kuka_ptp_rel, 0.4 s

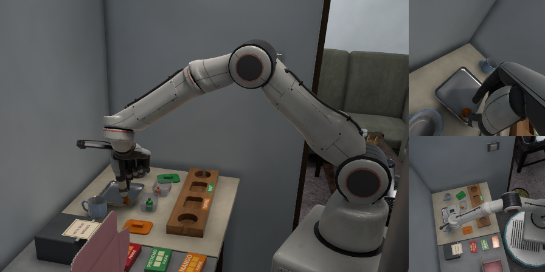R joints -17 44 83 -63 63 85, 746 83 57, -2 0 -100, 54 -84 -1, 11, tips 21 43 177, 24 90 178, 7 62 105, -14 57 94, -30 55 85. Torso joints 474. Base. Camera -96 914 708, 51 -78 -37, -83 -56 4

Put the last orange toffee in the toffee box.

PTP_REL {A1 0.12, A2 0.03, A3 -0.03, A4 0.01, A5 -0.08, A6 -0.07}
GRIP(11.6)
SET_index({index_x 1.5, index_y 0.3, index_z 0.1})
SET_middle({middle_x -1.1, middle_y -0.3, middle_z 0.4})
